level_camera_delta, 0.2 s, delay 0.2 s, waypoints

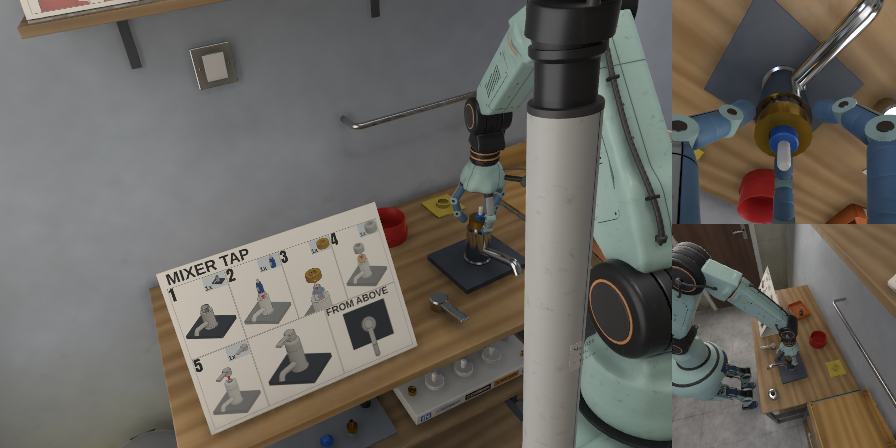R 256 649 924, 0 100 0, -82 0 -57, 54, tips 0 -35 146, 31 17 146, -30 17 146. Base. Camera 777, -6 56 83, 99 11 0

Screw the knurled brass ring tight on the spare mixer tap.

R500499500501401500474t500507500i494498500m505498500 B500500500
